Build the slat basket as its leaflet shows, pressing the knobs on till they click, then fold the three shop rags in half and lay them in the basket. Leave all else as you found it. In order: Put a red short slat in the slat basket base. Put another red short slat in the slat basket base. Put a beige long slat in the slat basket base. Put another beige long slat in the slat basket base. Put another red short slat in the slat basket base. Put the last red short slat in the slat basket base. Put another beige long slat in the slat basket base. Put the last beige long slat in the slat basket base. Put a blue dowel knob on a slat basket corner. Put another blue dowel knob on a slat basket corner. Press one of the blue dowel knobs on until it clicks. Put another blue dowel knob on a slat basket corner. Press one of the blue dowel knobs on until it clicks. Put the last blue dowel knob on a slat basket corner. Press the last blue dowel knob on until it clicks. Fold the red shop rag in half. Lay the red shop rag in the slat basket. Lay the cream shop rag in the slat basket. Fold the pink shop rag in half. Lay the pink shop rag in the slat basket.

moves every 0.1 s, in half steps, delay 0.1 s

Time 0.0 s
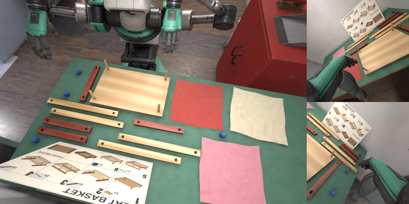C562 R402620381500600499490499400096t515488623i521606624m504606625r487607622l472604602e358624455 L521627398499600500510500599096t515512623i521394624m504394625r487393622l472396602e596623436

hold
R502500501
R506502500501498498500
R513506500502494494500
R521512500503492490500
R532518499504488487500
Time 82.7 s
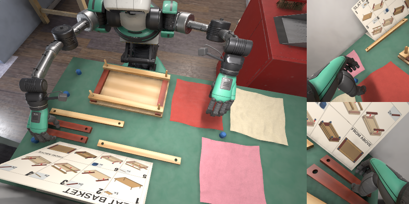C562 R403665302501600500487500401034t515523624i521571626m504571625r488571621l472574609e400634410 L564637322500600500524500597059t515490624i521416626m504416625r487415622l472413609e585628418

L528498496
L513498498
hold
hold
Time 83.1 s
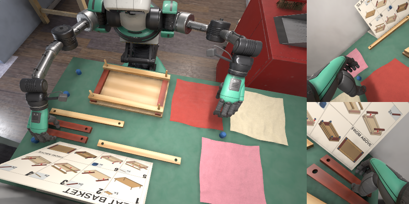C562 R403666302501600500487500401034t515523624i521571626m504571625r488571621l472574609e400634410 L569636321500600500524500597059t515490624i521416626m504416625r487415622l472413609e585628418

hold
R500500500
R498502499
R496506499
R494510498
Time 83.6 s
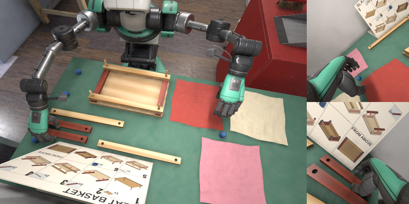C562 R402666302501600500487500401034t515523624i521571626m504571625r488571621l472574609e400634410 L569636321500600500524500597059t515490624i521416626m504416625r487415622l472413609e585628418

R494512498500498500500
R496512499
R498514499
R498514501
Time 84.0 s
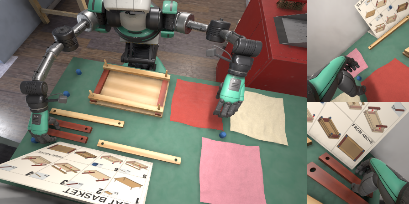C562 R401669302501600500488500401034t515523624i521571626m504571625r488571621l472574609e400635409 L569636321500600500524500597059t515490624i521416626m504416625r487415622l472413609e585628418

R498514501
R500512500
R502508501
R502504501
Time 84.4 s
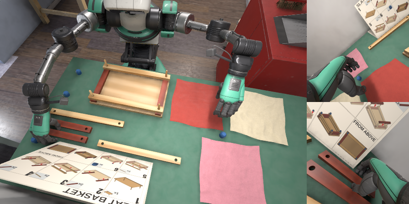C562 R401672302501600500487500401034t515523624i521571626m504571625r488571621l472574609e399637410 L569636321500600500524500597059t515490624i521416626m504416625r487415622l472413609e585628418

R499502502
hold
hold
hold
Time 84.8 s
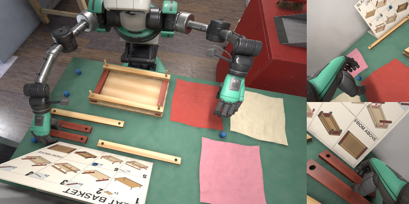C562 R401672302501600500488500401033t515523624i521571626m504571625r488571621l472574609e398637410 L569636321500600500524500597059t515490624i521416626m504416625r487415622l472413609e585628418

Rt500505500i500493499m500496500r500496500l501495500
hold
R500498500i500493499m500496500r500496500l500495500
Rt500499500i501500500m500496500r500496500l500495500
Rm500496500r500496500l500495500
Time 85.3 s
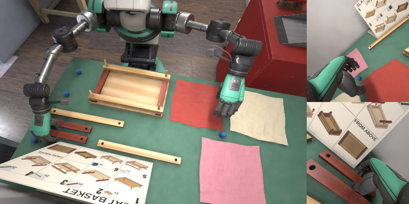C562 R401672302501600500487500401026t515525625i521566625m504567625r488567621l472569609e398637410 L569636321500600500524500597059t515490624i521416626m504416625r487415622l472413609e585628418

Rm500496500r500496500l500495500
Rt500502500i500499500m500501500r500496500
Rt501513497i499494498m500499499
Rt502523493i499489497m501496498
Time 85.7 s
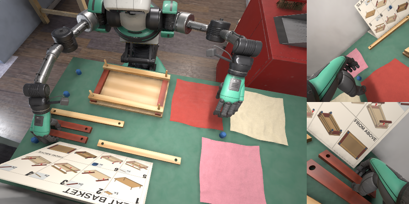C562 R401672302501600500488500401026t515524625i522566625m504565625r488563621l472563609e399637410 L569636321500600500524500597059t515490624i521416626m504416625r487415622l472413609e585628418

Rt502529489i499485495m501493497r500496499
Rt502527490
Rt501526491i499484495m500492497r500495498l500499500
hold
